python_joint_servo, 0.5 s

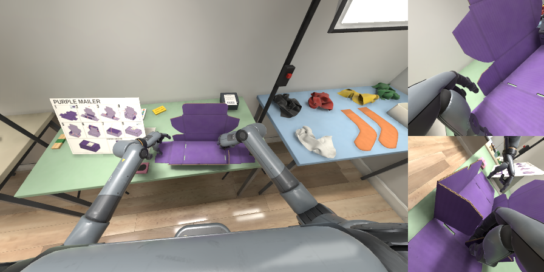R joints 8 26 -19 104 52 -68 -65, 533 -152 26, 30 -3 -95, 12 99 0, 0, tips 17 42 121, 24 54 124, 6 55 123, -13 55 120. L joints -1 26 -16 106 38 -45 -4, 560 185 44, 18 -26 -95, -89 37 -27, 54, tips 17 1 124, 28 -95 125, 6 -44 75, -13 -40 67. Torso joints 654. Base. Head -4 52. Camera 121 -5 662, 62 -4 -79, -7 -100 0
right.servo_j([0.140, 0.458, -0.338, 1.808, 0.906, -1.185, -1.138])
right.gripper.move(0.000)
right.move_thumb(0.017, 0.042, 0.121)
right.move_index(0.024, 0.054, 0.124)
right.move_middle(0.006, 0.055, 0.123)
right.move_ring(-0.013, 0.055, 0.120)
left.servo_j([-0.011, 0.461, -0.280, 1.854, 0.663, -0.783, -0.064])
left.gripper.move(0.054)
left.move_thumb(0.017, 0.001, 0.124)
left.move_index(0.028, -0.095, 0.125)
left.move_middle(0.006, -0.044, 0.075)
left.move_ring(-0.013, -0.040, 0.067)
torso.move(0.654)
base.move(0.000, 0.000, 0.000)
head.move(-0.072, 0.908)

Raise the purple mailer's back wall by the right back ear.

right.servo_j([0.150, 0.454, -0.342, 1.770, 0.910, -1.179, -1.149])
right.move_thumb(0.021, 0.070, 0.106)
right.move_index(0.022, 0.036, 0.115)
right.move_middle(0.006, 0.047, 0.119)
right.move_ring(-0.013, 0.052, 0.119)
left.servo_j([0.072, 0.407, -0.295, 1.740, 0.615, -0.735, -0.049])
left.gripper.move(0.045)
left.move_thumb(0.017, -0.006, 0.119)
left.move_index(0.028, -0.086, 0.120)
